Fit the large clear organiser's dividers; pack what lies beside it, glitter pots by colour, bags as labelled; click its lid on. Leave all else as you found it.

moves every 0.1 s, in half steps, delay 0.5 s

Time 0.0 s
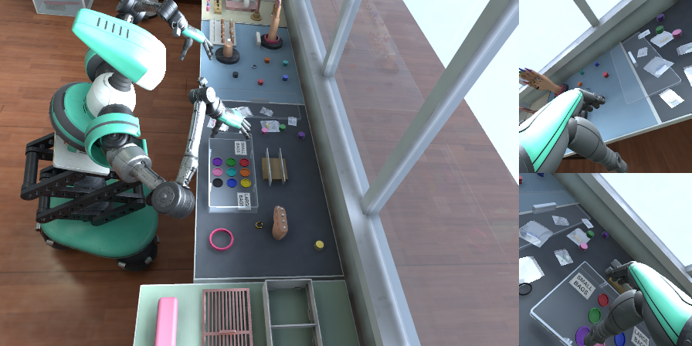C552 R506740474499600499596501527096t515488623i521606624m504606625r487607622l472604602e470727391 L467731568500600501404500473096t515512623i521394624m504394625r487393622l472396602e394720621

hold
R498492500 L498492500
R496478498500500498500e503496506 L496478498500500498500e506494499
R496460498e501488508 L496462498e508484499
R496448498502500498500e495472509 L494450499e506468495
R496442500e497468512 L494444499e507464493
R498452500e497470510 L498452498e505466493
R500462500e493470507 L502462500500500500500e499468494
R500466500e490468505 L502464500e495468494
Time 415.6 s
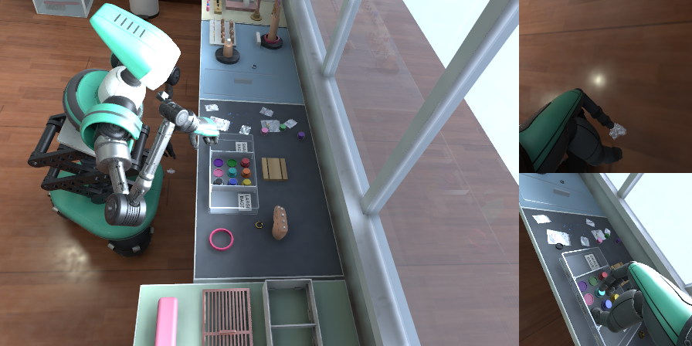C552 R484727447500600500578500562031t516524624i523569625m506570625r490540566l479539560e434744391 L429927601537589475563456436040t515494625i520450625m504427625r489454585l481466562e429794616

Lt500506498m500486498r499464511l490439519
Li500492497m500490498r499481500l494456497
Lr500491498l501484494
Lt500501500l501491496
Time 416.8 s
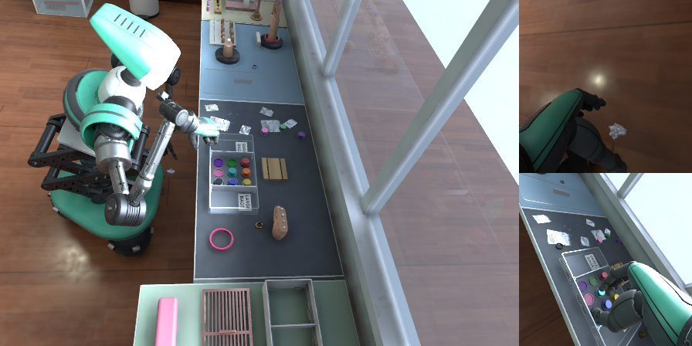C552 R484727447500600500578500562031t516524624i523569625m506570625r490540566l479539560e434744391 L429927601537589475563456436096t515512623i521399626m504401626r487389620l472407608e429794616

Lm500508499r500493496l500498499
Lm500507499r500493496l499498499
Lm500506500r500493496
Lm500506500r499494496
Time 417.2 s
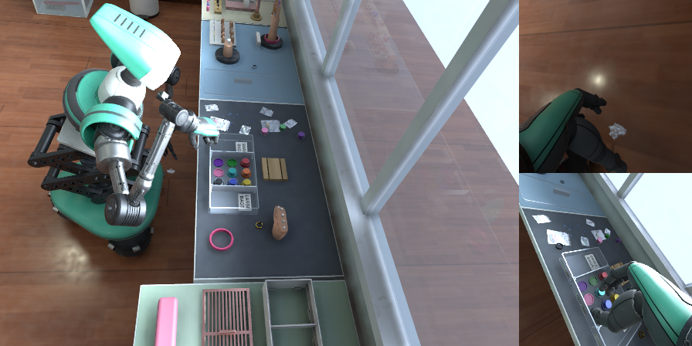C552 R484727447500600500578500562031t516524624i523569625m506570625r490540566l479539560e434744391 L429927601537589475563456436093t515512623i522399626m504409626r485382617l472409609e429794616

Lr499495497l499497499
Lr499496497
Lr500497498l500497499
Lr500498498
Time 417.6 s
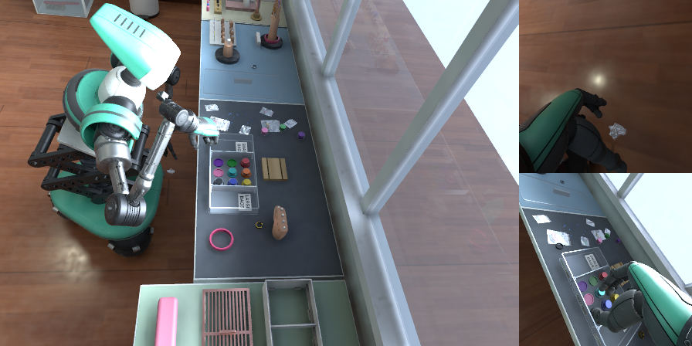C552 R484727447500600500578500562031t516524624i523569625m506570625r490540566l479539560e434744391 L429927601537589475563456436088t515512623i522399626m504418625r485373612l473412609e429794616

hold
hold
hold
hold
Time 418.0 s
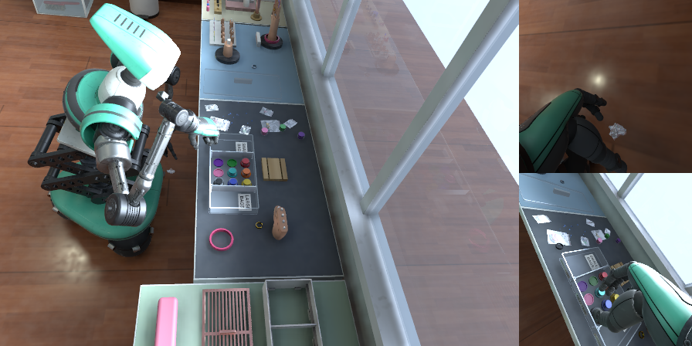C552 R484727447500600500578500562031t516524624i523569625m506570625r490540566l479539560e434744391 L429927601537589475563456436086t515512623i522398626m504424625r484365607l473412610e429794616

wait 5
Li499497499
Li500497499
Li500497499
Li501497499
Ll499497499
Li500497499
Li500497499
Li500497499
Li500497499
Li500497499
Li500497499
Li500497499
Li501497499
Li501497499
